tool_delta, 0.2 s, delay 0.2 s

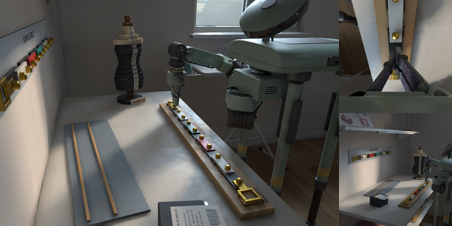R 40 441 1271, 0 100 -1, -96 0 -27, 0. Base. Camera 514, 1 37 93, 100 -2 0

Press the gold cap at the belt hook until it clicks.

R475499518500500500501 B500500500
